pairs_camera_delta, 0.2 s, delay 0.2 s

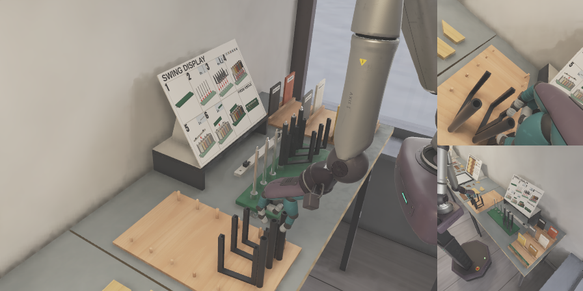R 125 175 912, -7 83 55, -85 -33 40, 17, tips 15 24 124, 15 69 125, 6 43 74, -10 40 66, -21 39 59. Base. Camera 773, 1 -85 -53

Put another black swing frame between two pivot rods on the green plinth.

position x=+0 y=+0 z=+0 grip=-9 thumb thumb_x=+0 thumb_y=+7 thumb_z=+0 index index_x=+0 index_y=-7 index_z=+0 middle middle_x=+0 middle_y=+1 middle_z=-1 ring ring_x=+0 ring_y=+0 ring_z=+0 little little_x=+0 little_y=+0 little_z=+0 | base forward=+0 left=+0 turn_left=+0.0
